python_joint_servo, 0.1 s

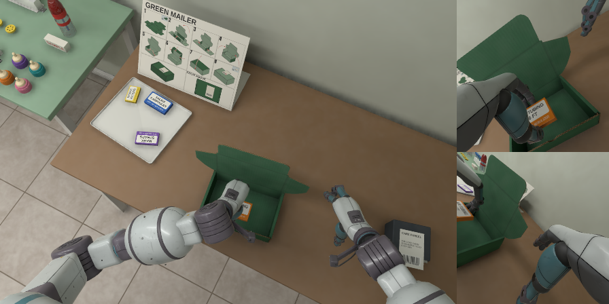R joints 55 75 -70 120 47 -36 32, 575 -295 177, 12 7 -99, 88 45 14, 119, tips 22 -14 152, 30 129 154, 6 130 155. L joints 28 20 -47 124 -1 -98 53, 513 -9 136, 1 -1 -100, -100 -4 -1, 53, tips 21 -14 153, 30 -86 155, 6 -87 154. Torso joints 561. Base. Camera 221 -93 1260, 37 14 -92, 37 -93 0
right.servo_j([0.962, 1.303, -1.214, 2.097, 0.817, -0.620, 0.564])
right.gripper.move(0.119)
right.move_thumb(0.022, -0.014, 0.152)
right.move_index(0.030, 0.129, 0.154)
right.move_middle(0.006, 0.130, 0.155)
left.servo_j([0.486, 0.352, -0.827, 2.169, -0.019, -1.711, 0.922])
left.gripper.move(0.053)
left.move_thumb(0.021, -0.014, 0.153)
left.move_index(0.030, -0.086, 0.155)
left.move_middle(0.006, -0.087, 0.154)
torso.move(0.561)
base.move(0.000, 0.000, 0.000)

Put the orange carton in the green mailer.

right.servo_j([0.960, 1.302, -1.215, 2.096, 0.815, -0.620, 0.565])
right.move_thumb(0.021, -0.014, 0.152)
right.move_middle(0.006, 0.130, 0.154)
left.servo_j([0.504, 0.275, -0.881, 2.079, -0.071, -1.688, 0.944])
left.gripper.move(0.038)
left.move_thumb(0.022, -0.029, 0.152)
left.move_index(0.030, -0.077, 0.153)
left.move_middle(0.006, -0.083, 0.153)
